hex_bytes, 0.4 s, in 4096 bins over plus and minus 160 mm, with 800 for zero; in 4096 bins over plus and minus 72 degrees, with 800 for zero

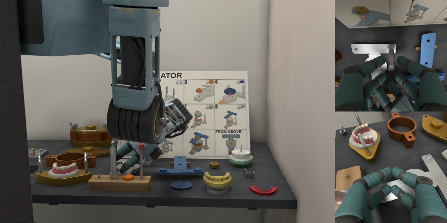R -136 358 1111, -69 66 28, 37 0 93, 0, tips 19 -6 130, 19 8 130, -19 6 129, -19 -7 129. L -68 305 1194, 0 100 0, 99 0 -14, 18, tips 19 17 131, 19 -17 131, -19 -17 131, -19 16 131. Base. Camera 398, 0 19 98, 100 1 0

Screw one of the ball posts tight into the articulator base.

800800800800800800FFF8008008008008008008008008008008008008508AE7FC7FB7FC2A4D67800800800800800800800800800800800800800800800
